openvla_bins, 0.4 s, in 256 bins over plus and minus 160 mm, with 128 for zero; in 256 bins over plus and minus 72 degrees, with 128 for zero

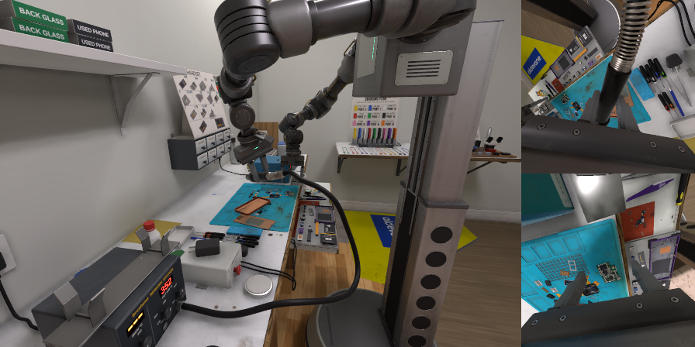R 153 32 1170, -1 99 13, 97 5 -24, 80. L 4 6 781, 28 84 46, -83 45 -32, 29. Base. Camera 528, -3 -95 -30

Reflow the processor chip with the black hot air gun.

128 128 128 128 128 128 185 88 140 46 131 136 156 0 128 128 128
